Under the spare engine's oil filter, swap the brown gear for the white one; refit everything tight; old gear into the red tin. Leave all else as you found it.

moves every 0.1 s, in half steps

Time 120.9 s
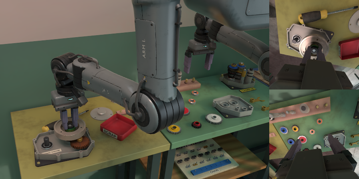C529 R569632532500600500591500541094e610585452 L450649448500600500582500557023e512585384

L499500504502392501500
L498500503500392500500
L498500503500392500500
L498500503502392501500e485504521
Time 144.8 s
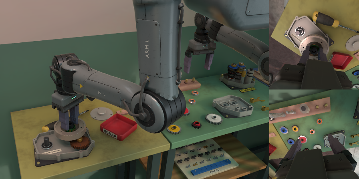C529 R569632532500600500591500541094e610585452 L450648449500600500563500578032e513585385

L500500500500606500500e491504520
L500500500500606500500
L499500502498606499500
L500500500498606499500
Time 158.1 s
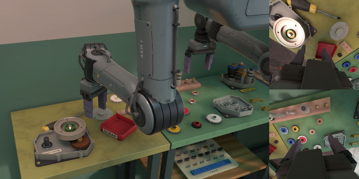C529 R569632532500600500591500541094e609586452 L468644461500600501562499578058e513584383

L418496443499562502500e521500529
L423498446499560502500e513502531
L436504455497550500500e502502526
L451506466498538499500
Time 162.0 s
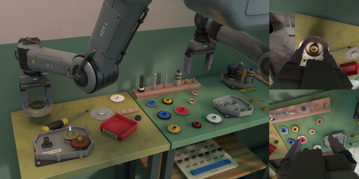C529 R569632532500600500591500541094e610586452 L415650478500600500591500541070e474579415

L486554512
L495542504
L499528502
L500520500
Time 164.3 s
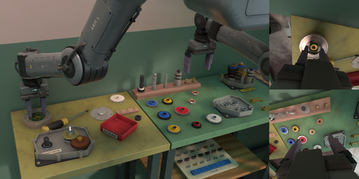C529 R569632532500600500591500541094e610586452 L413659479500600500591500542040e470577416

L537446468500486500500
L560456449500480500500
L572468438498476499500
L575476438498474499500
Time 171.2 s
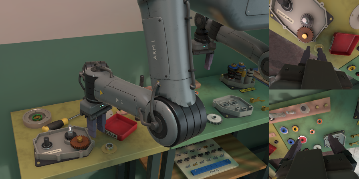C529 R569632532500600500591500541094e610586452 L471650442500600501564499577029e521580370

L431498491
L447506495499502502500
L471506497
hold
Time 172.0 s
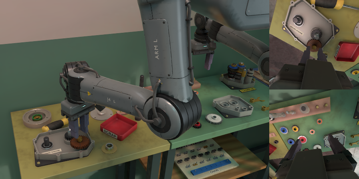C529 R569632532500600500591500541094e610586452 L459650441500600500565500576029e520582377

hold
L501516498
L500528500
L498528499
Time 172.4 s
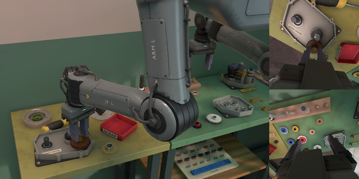C529 R569632532500600500591500541094e610586452 L459654440500600500565500576029e518582376

L500524500
hold
L500504500
hold
L500500500500500500472
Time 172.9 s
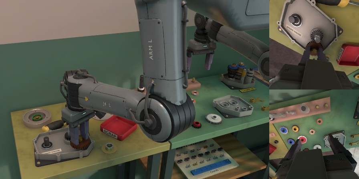C529 R569632532500600500591500541094e610586452 L459657440500600500565500576029e516582375

hold
hold
hold
hold
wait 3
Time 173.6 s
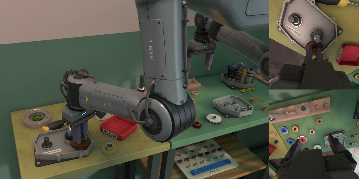C529 R569632532500600500591500541094e610586452 L460657440500600500565500576016e517582375

L498492499
L498486499
L498478499
L498474499
L500484500
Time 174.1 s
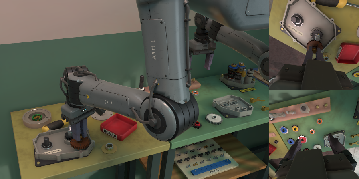C529 R569632532500600500591500541094e609586452 L459654440500600500565500576016e519582376

L500482503
L500464510
L499448522
L498460552
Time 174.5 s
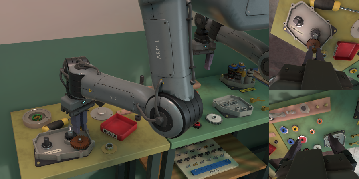C529 R569632532500600500591500541094e610586452 L459646442500600500565500576016e522582380

L497484581
L493504593
L493518593
L496530590
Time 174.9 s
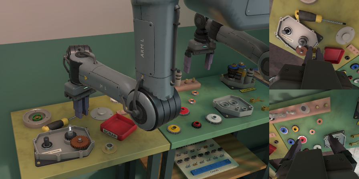C529 R569632532500600500591500541094e610586452 L458645459500600500565500576016e510585389

L497538584
L497550574
L498560559
L498564535
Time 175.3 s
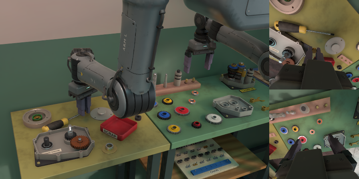C529 R569632532500600500591500541094e610586452 L458655476500600499565500576016e497586399

L499560512
L502542501
L501524498
L502514501
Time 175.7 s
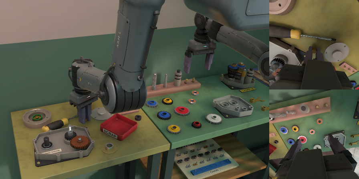C529 R569632532500600500591500541094e610586452 L458666479500600500565500576016e494585401

L500510500500502500513
L500506500
L500502500500500500500
hold
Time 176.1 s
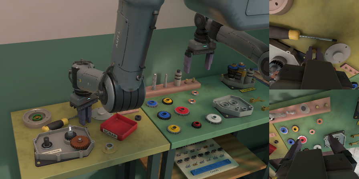C529 R569632532500600500591500541094e610586452 L458668479500600500566500575016e493585401

hold
hold
hold
hold
L500486500
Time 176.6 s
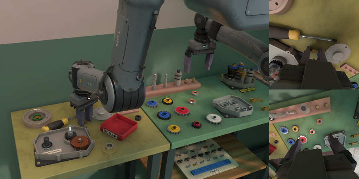C529 R569632532500600500591500541094e610586452 L458668479500600500566500575029e493585401

L500470500500500500540
L500450500500500500540
L502434494500500500540
L501428474500500500540
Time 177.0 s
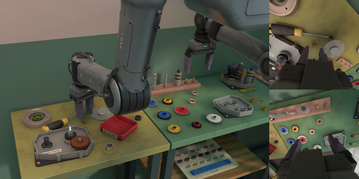C529 R569632532500600500591500541094e609586452 L458657479500600500566500575044e497586400

L502432448500500500528
L502450423
L504468410
L504486403
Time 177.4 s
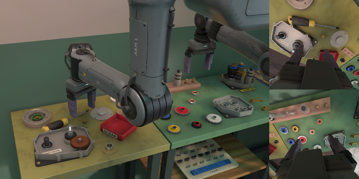C529 R569632532500600500591500541094e609586452 L458646464500600501566500575072e509586390

L506498401
L505512406
L504524415
L502536445
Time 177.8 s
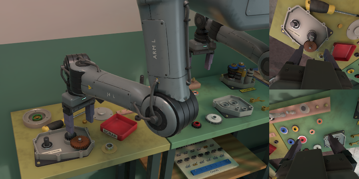C529 R569632532500600500591500541094e609586452 L459648444500600501566500575072e520582379

L500542476
L499530494
L501512498
hold
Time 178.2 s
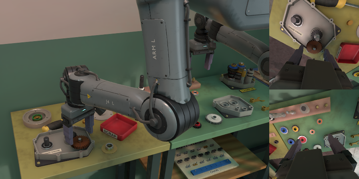C529 R569632532500600500591500541094e609586452 L459654440500600500566500575072e519582376

hold
hold
L499500502
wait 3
L500514500
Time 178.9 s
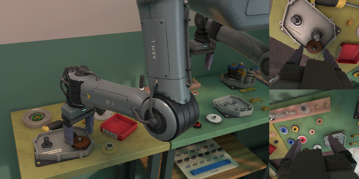C529 R569632532500600500591500541094e610586452 L459654441500600500566500575072e519582376

L500528500e477502494
L498530499e476502493
L498522499e483502496
L503512500e492500497
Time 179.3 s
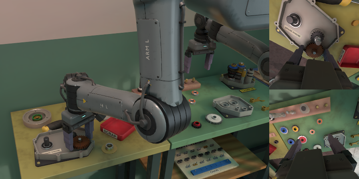C529 R569632532500600500591500541094e609586452 L459660440500600500566500575072e514582374

hold
hold
L498500499500500500479
hold
hold
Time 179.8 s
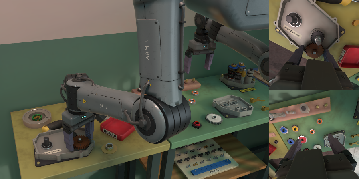C529 R569632532500600500591500541094e610586452 L459660440500600500566500575072e514582374

hold
hold
L500500500
hold
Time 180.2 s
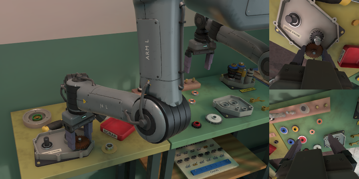C529 R569632532500600500591500541094e610586452 L459660440500600500566500575058e514582374

hold
L500488500
L500476500
L500472500
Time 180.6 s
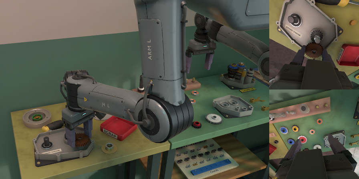C529 R569632532500600500591500541094e610586452 L459657440500600500566500575058e515582374

L502470501
L516466516500510500500
L535466534500522500500
L552480551500532500500
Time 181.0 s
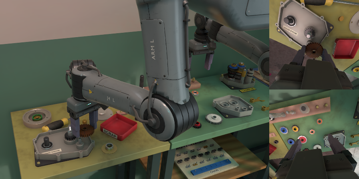C529 R569632532500600500591500541094e610586452 L463650444500600501572500570058e518582376

L564496562498540499500
L569506568498544499500
L571512569501546498500
L568518567501544498500
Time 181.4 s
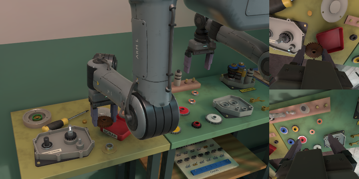C529 R569632532500600500591500541094e610586452 L480652460500600500592500539058e509584377

L564520562501540498500
L552520551501534498500
L540518538500526500500
L522512520
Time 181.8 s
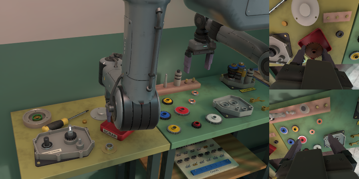C529 R569632532500600500591500541094e610586452 L490656470500600500598501517058e501585384

L505506506
L500502500501500498500
hold
hold
hold
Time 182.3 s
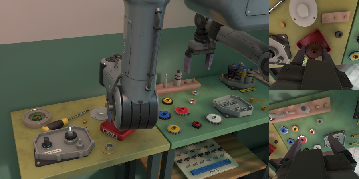C529 R569632532500600500591500541094e610586452 L490656470500600500599500517058e501585384

hold
L500516500
L500532500
L500536500
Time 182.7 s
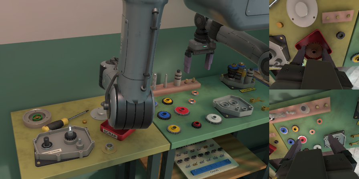C529 R569632532500600500591500541094e610586452 L490661470500600500599500517058e498585385

L500534500
L500530500
L499522502502500501510
L500512500
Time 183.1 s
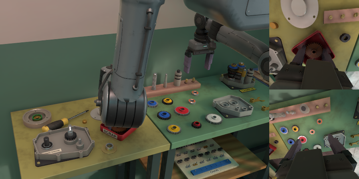C529 R569632532500600500591500541094e610586452 L490667471500600500599500517058e494585386

hold
hold
hold
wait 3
L500486500
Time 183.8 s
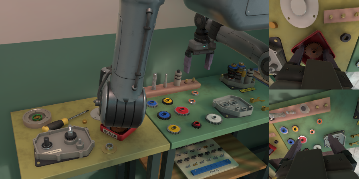C529 R569632532500600500591500541094e610586452 L490667470500600500599500517068e494585386

L500470500
L500466500
L499464504500500500504
L499456519500498500500
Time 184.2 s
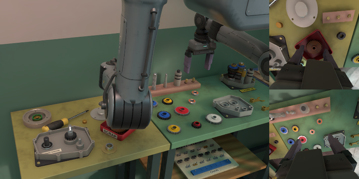C529 R569632532500600500591500541094e609586452 L490661471500600501599500517068e498585385

L497450539502494501500
L495462570503490502500
L492480595506488502500
L491492606506486502500
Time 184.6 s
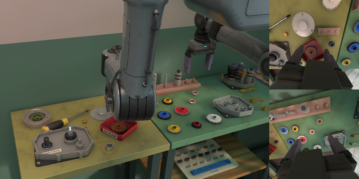C529 R569632532500600500591500541094e610586452 L489652485499600503597501524072e499586396

L491498604506486502500
L491504604508486503500
L491510604508486503500
L492514602509486501500
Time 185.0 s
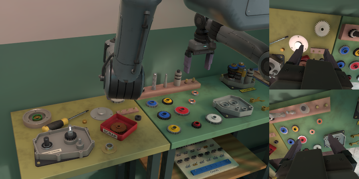C529 R569632532500600500591500541094e610586452 L487653508496600507594501534072e493583415

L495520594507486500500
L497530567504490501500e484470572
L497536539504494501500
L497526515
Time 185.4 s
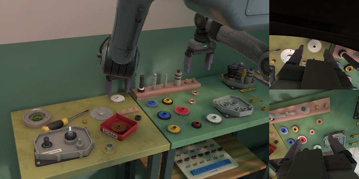C529 R569632532500600500591500541094e610586452 L486659523495599511591500542072e490577432

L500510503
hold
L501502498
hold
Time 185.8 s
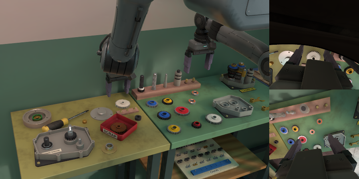C529 R569632532500600500591500541094e610586452 L486660524495599512591500542072e490577432

hold
hold
L507482490496500499500
L513466478492500497500
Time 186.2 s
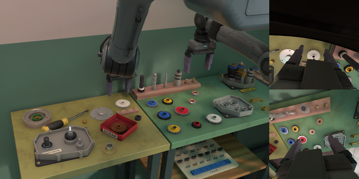C529 R569632532500600500591500541094e610586452 L487658522496599510591500542072e491577431

L525478461487500494500
L532500451483500493500
L525520464489500495500
L511530484494500498500
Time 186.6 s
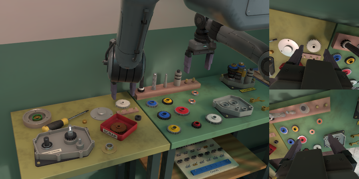C529 R569632532500600500591500541094e609586452 L492658514500600501591500542072e495579427

L502522494
L500508500
hold
hold
hold
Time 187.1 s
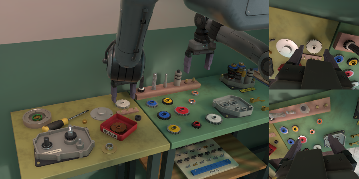C529 R569632532500600500591500541094e610586452 L493661514500600500591500542072e494579428

hold
hold
L499516502
L499530504
L500532503
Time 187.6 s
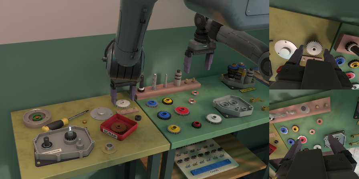C529 R569632532500600500591500541094e610586452 L492664514500600500591500542072e494578430

L502524501
L500514500
hold
hold
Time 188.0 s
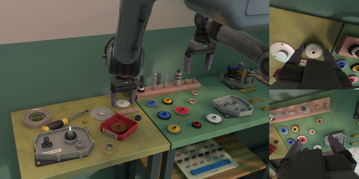C529 R569632532500600500591500541094e610586452 L492668514500600500591500542072e494577432

L498500499501500498479
hold
hold
hold
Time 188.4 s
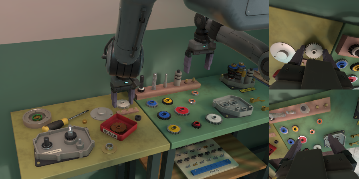C529 R569632532500600500591500541094e610586452 L492668514500600500591499542059e494578431

hold
hold
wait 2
L500492500499500502504
L500480500
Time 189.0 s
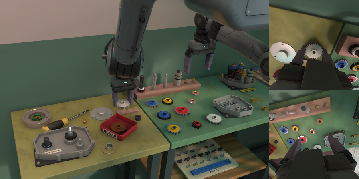C529 R569632532500600500591500541094e610586452 L492667514500600500591500542058e494578431

L500456497500500500500
L497436490
L485434465500494500500
L472440439500490500500
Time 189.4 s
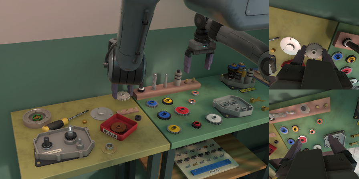C529 R569632532500600500591500541094e609586452 L491655511500600501590500543058e495581423

L464452419498488499500
L462460415498486499500
L460466414500484500500
L460472411499484502500
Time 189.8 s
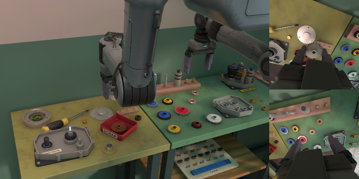C529 R569632532500600500591500541094e609586452 L483645493500600501585499552058e501585405

L459478408497486500500
L460480411498486499500
L460482411500484500500
L458486410499484502500
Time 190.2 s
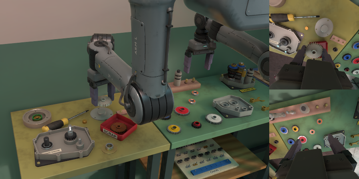C529 R569632532500600500591500541094e609586452 L475641476501600501580499561058e510586391

L458490410499486502500
L458492410500486500500
L459500408500484500500
L462510412499484502500
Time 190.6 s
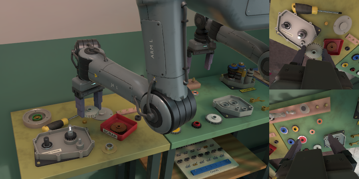C529 R569632532500600500591500541094e609586452 L465639453500600501571499571058e520583383

L466530427497488500500
L475550446500490500500
L486558471
L495554489
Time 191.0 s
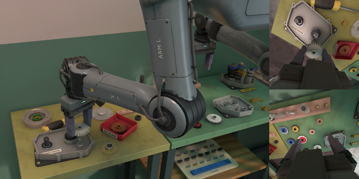C529 R569632532500600500591500541094e609586452 L459648441500600501565499576058e522582378

L498534499
hold
hold
L502500501
